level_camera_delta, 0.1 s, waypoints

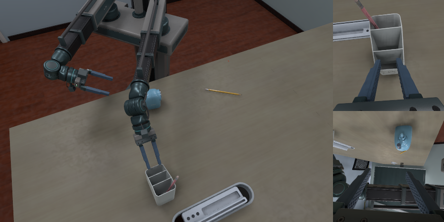R -263 751 681, 92 38 -3, 3 0 100, 80. L -49 832 342, 27 72 -64, -92 0 -40, 34. Camera 958, 0 81 58, 100 0 0

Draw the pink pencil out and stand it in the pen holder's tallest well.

R500500500500499500500 L495487513492500496526
